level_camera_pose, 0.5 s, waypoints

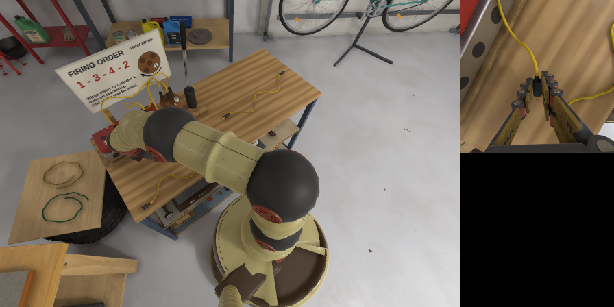R -351 890 467, 10 95 29, 94 1 -35, 15. Base. Camera 956, 0 88 48, 100 -1 0
R412723367510595529594501465015 B500500500

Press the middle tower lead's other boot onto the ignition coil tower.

R426697390516566573598496482000
